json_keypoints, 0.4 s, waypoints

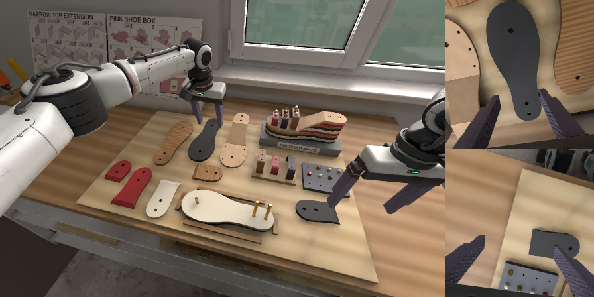R 430 -264 78, 0 0 -100, -7 100 0, 119. L 690 165 70, 23 -3 -97, 11 99 0, 68. Base. Camera 150 15 481, 70 13 -70, 19 -98 0
{"right": {"points": [430.2, -264.3, 198.5, 435.2, -333.4, 78.4, 425.7, -194.8, 78.6]}, "left": {"points": [662.6, 168.9, 186.9, 695.2, 209.0, 69.9, 685.0, 121.5, 70.3]}, "base": [0.0, 0.0, 0.000]}

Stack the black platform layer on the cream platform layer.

{"right": {"points": [430.2, -264.3, 198.5, 435.2, -333.4, 78.4, 425.6, -194.7, 78.7]}, "left": {"points": [673.4, 173.0, 186.2, 705.8, 215.8, 70.2, 701.0, 127.9, 69.9]}}
